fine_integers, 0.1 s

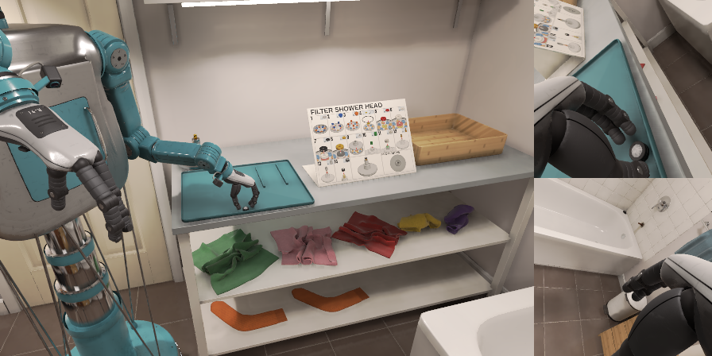R 524 -216 1229, 0 0 -100, 100 0 0, 96, tips 15 -12 123, 21 106 124, 4 106 125. L 335 420 828, -1 0 -100, -60 -80 0, 30, tips 15 -24 124, 23 -70 126, 6 -70 125. Base. Camera 898 -427 1465, -43 77 -47, 88 48 -3
52422,-21602,122877,-22203,-22201,-1,9600,1501,-1201,12308,2122,10562,12426,404,10632,12533,33545,41953,82781,29792,-9887,-84,3017,1531,-2446,12438,2343,-6956,12580,636,-6971,12548,0,0,0

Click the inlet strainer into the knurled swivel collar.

52406,-21604,122891,-22203,-22203,-5,9600,1500,-1198,12309,2123,10560,12426,403,10630,12534,33549,41953,81881,29798,-9892,-53,3016,1514,-2393,12385,2340,-6951,12582,635,-6938,12474,6,-5,1
